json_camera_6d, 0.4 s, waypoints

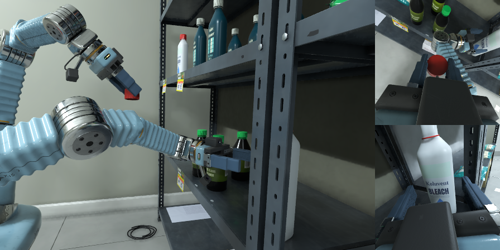R 143 88 575, 76 9 -64, -65 7 -76, 94. L -154 -94 654, 63 67 40, 55 -2 -83, 38. Camera 307, 2 -99 -11
{"right": {"position": [0.143, 0.088, 0.575], "rotation": [0.021, -0.994, -0.108, -0.649, 0.069, -0.758], "gripper": 0.094}, "left": {"position": [-0.154, -0.094, 0.654], "rotation": [0.545, -0.746, 0.382, 0.554, -0.022, -0.832], "gripper": 0.038}}

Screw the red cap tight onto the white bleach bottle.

{"right": {"position": [0.210, 0.095, 0.518], "rotation": [0.029, -0.994, -0.107, -0.648, 0.063, -0.759], "gripper": 0.094}, "left": {"position": [-0.154, -0.094, 0.654], "rotation": [0.545, -0.746, 0.382, 0.554, -0.022, -0.832], "gripper": 0.000}}
